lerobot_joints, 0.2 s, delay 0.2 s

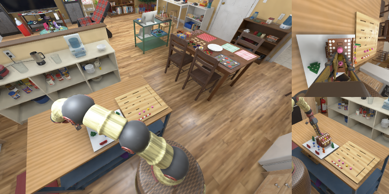R joints -33 51 13 71 -29 69 53, 622 234 995, -4 -57 -82, -5 -82 57, 19. Torso joints 364. Base. Camera 42 153 1849, 50 -37 -78, -58 -81 1
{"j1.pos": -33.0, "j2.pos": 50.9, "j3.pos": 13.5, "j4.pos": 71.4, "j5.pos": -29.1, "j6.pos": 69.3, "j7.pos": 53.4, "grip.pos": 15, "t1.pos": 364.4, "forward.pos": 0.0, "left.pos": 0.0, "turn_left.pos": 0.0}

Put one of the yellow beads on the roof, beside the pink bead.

{"j1.pos": -32.9, "j2.pos": 50.9, "j3.pos": 13.5, "j4.pos": 71.4, "j5.pos": -29.1, "j6.pos": 69.3, "j7.pos": 53.3, "grip.pos": 24, "t1.pos": 364.4, "forward.pos": -0.1, "left.pos": -0.2, "turn_left.pos": 0.0}
